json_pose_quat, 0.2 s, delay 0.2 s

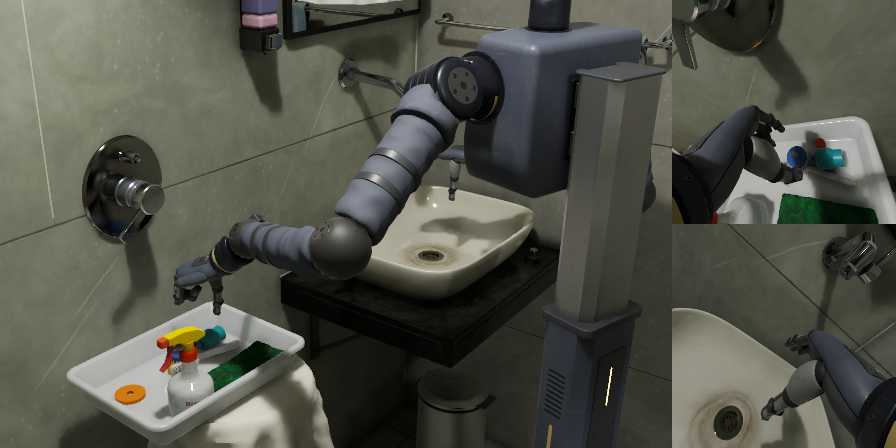R 519 -182 944, 41 12 -90, 86 27 43, 96, tips 15 -12 123, 21 106 124, 4 106 125, -13 107 122, -28 104 102. L 422 535 862, 21 -2 -98, -74 -65 -15, 45, tips 15 -5 126, 15 -87 127, 6 -43 73, -10 -40 65, -21 -40 58. Base. Camera -911 1148 1622, 75 -54 -38, -58 -81 0
{"right": {"position": [0.519, -0.182, 0.944], "rotation": [0.131, 0.579, 0.786, 0.175], "gripper": 0.096, "thumb": [0.015, -0.012, 0.123], "index": [0.021, 0.106, 0.124], "middle": [0.004, 0.106, 0.125], "ring": [-0.013, 0.107, 0.122], "little": [-0.028, 0.104, 0.102]}, "left": {"position": [0.422, 0.535, 0.862], "rotation": [0.036, -0.904, 0.414, -0.100], "gripper": 0.045, "thumb": [0.015, -0.005, 0.126], "index": [0.015, -0.087, 0.127], "middle": [0.006, -0.043, 0.073], "ring": [-0.010, -0.040, 0.065], "little": [-0.021, -0.040, 0.058]}, "base": [0.000, 0.000, 0.000]}

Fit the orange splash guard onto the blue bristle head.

{"left": {"position": [0.404, 0.648, 0.835], "rotation": [0.012, -0.984, 0.173, -0.027], "gripper": 0.040, "thumb": [0.015, -0.012, 0.125], "index": [0.016, -0.082, 0.126], "middle": [0.007, -0.043, 0.073], "ring": [-0.010, -0.040, 0.064], "little": [-0.021, -0.039, 0.058]}}
